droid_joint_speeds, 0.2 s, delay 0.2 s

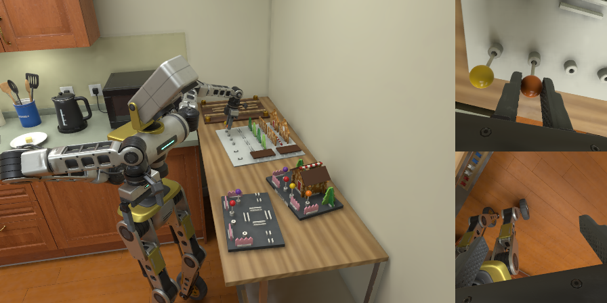R joints 8 121 17 122 -50 93 -144, 288 -319 302, 0 0 -100, 0 -100 0, 110. L joints 78 127 -101 72 -80 87 -13, -16 681 72, -18 -17 -97, 70 -71 0, 24. Torso joints 470. Base. Camera 851 -803 914, -44 74 -51, 87 49 -3

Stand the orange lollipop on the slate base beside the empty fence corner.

[0.01, -0.01, -0.01, 0.00, 0.00, 0.00, 0.00, 0.00, -0.13, 0.06, 0.22, 0.06, 0.03, 0.13, 0.01, 0.82, 0.000, 0.000, 0.000, 0.00]
